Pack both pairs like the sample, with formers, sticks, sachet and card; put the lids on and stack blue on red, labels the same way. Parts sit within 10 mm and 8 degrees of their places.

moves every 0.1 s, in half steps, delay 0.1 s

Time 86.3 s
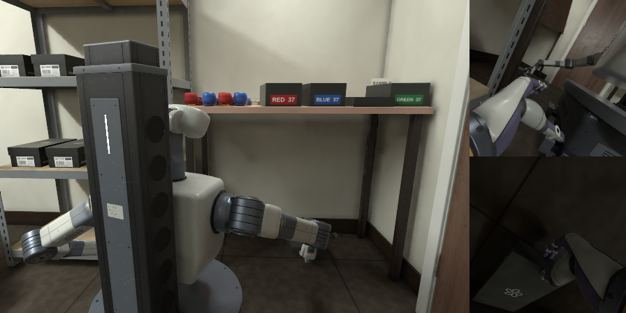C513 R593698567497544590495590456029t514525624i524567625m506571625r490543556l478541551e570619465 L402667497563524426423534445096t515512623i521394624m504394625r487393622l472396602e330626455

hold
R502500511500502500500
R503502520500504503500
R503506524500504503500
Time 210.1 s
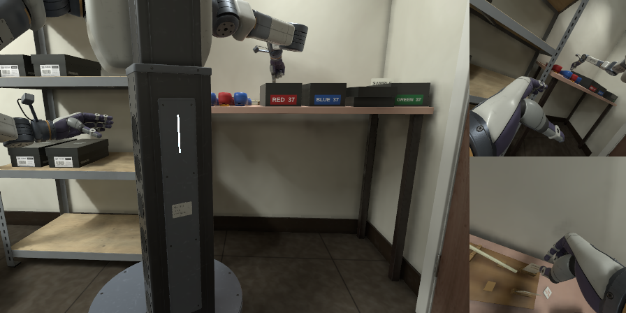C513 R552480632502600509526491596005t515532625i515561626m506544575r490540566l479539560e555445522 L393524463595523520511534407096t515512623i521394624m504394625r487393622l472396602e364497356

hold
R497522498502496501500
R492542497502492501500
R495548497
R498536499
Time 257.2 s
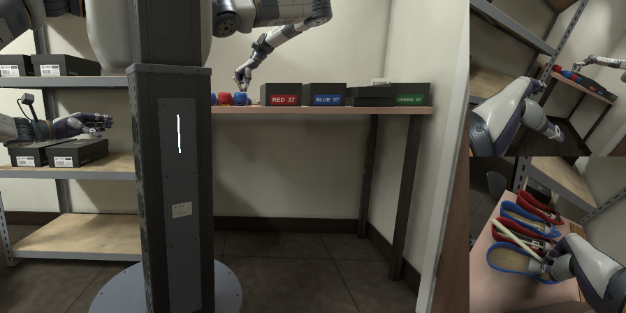C513 R508491569499600492406502535000t515537624i516555625m506545563r490543556l478542551e568427497 L393524462595523520511534407096t515512623i521394624m504394625r487393622l472396602e364497356

R494514464492474511500
R497508483
R498502496499496502500
R500500500
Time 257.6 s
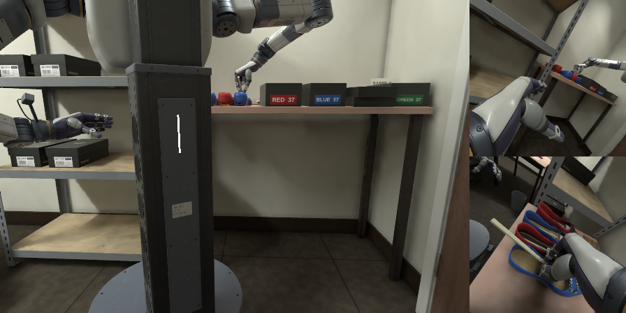C513 R506494562494599487402497520000t515537624i516555625m506545563r490543556l478542550e569428496 L393524463595523520511534407096t515512623i521394624m504394625r487393622l472396602e364497356

hold
R500504500498500499500
R498520499496500499500
R497536500493498500500
R499540509494498501500
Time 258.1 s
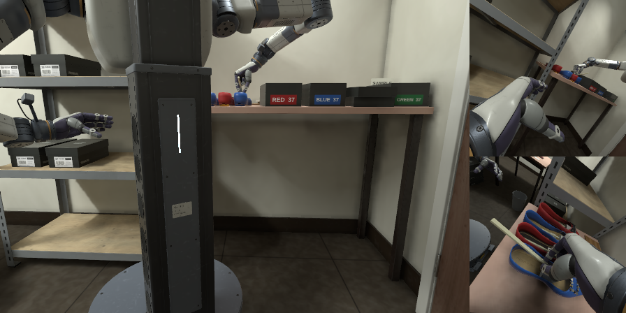C513 R506495562495599486402497519000t515537624i516555625m506545563r490543556l478542550e568428497 L393524463595523520511534407096t515512623i521394624m504394625r487393622l472396602e364497356

R503532520
R506520529
R508510537
R507506542506500499500
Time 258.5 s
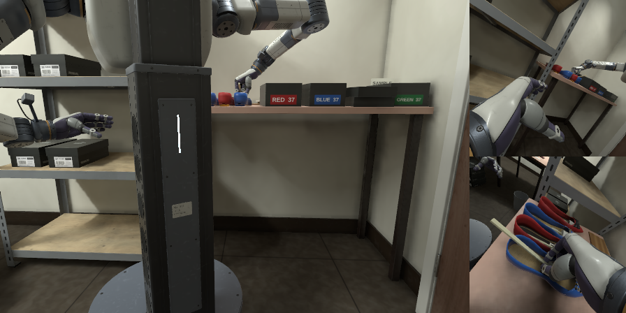C513 R507501565494598483402497518000t515537624i516555625m506545563r490543556l478542550e567431502 L393524463595523520511534407096t515512623i521394624m504394625r487393622l472396602e364497356

R507506542511500498500
R507508539517500497500
R506508533520500497500
R504508525524502497500
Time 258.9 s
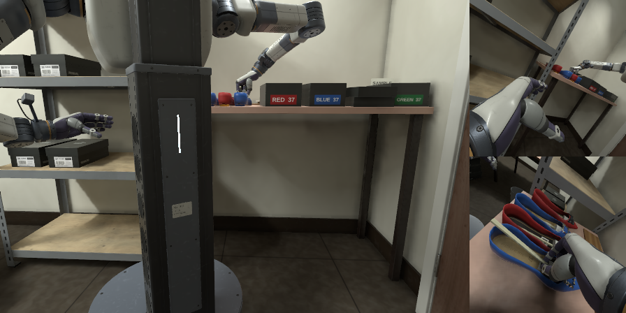C513 R508503573495599489402497518000t515537624i516555625m506545563r490543556l478542550e566434506 L393524463595523520511534407096t515512623i521394624m504394625r487393622l472396602e364497356

R504506515530504496500
R502506504536506494500
R501506496542508493500
R499504492541510495500
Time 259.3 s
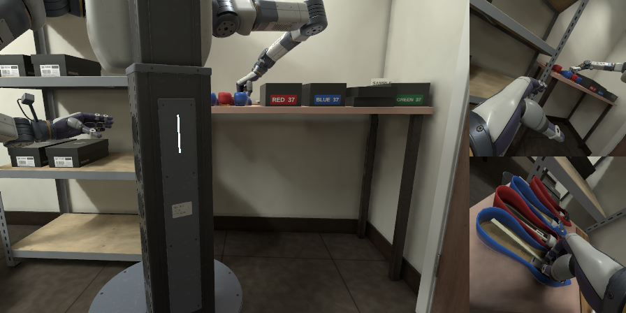C513 R509505578498600509402496520000t515537624i516555625m506545563r490543556l478542550e567432502 L393524463595523520511534407096t515512623i521394624m504394625r487393622l472396602e364497356

R499504492533508494500
R501504496520504497500
R500502500
hold
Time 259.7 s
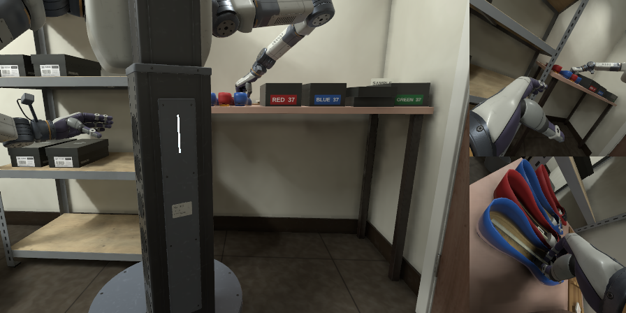C513 R509505577503595532403495524000t515538624i516555625m506545563r490543556l478542550e569426495 L393524462595523520511534407096t515512623i521394624m504394625r487393622l472396602e364497356

R500502500
hold
Rt501506498i501495498
Rt500501500i500499500
Rt500498500i500502500
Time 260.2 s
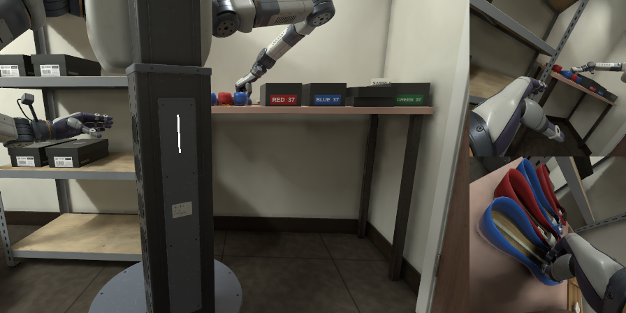C513 R509505577503595532403495524000t515538624i516555625m506545563r490543556l478542550e569426495 L393524463595523520511534407096t515512623i521394624m504394625r487393622l472396602e364497356

Rt500496500i500503500
Ri500503500
hold
Rt500495500i499505500
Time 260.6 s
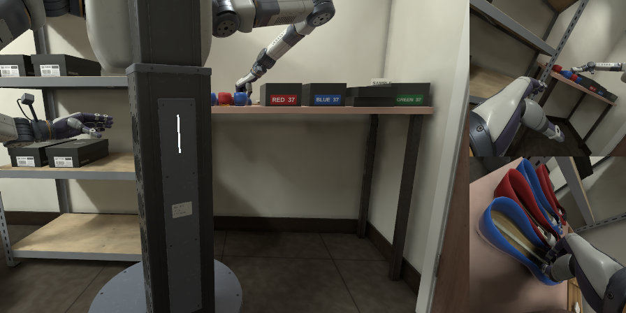C513 R509505577503595532403495524000t515538623i517555625m506545563r490543556l478542550e569426495 L393524463595523520511534407096t515512623i521394624m504394625r487393622l472396602e364497356

Rt500494501
Rt500493501i499506501
Ri499507501
R500498500t501492501
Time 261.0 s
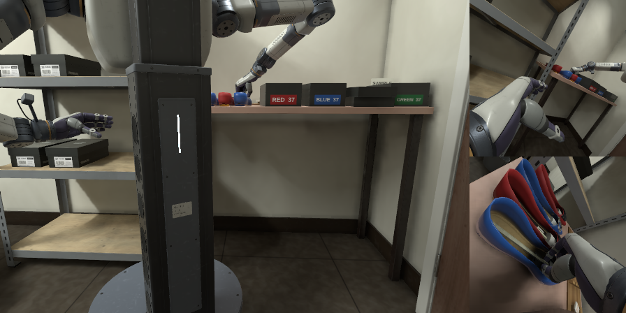C513 R509504577503595532403495524000t515537623i516556624m506545563r490543556l478542550e569426495 L393524462595523520511534407096t515512623i521394624m504394625r487393622l472396602e364497356

R500478500t501491501i499508501
R498460499t501491502
R500452500i499506502m500499503r500499502l500499502
R500458500t500505499i500496499m500499511r500497510l501497509
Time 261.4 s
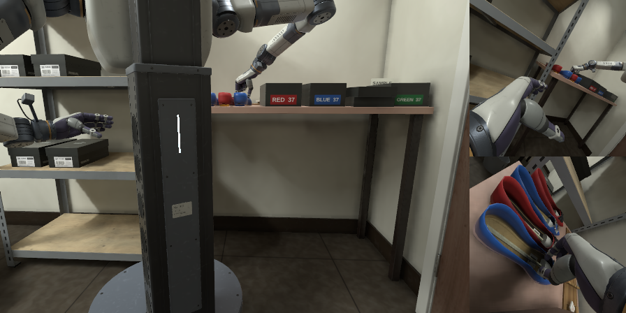C513 R509499577503595532403495524010t515529624i515563625m506545563r490543556l478542550e569425493 L393524463595523520511534407096t515512623i521394624m504394625r487393622l472396602e364497356

R500476500t500504500i500498500m500499511r500497510
Rt500509498i501492498m500500507r500499507
Rt501513496i502488496m500500499r500500499l500501499
Rt500499500i500501500m500500501r500500501l500500501
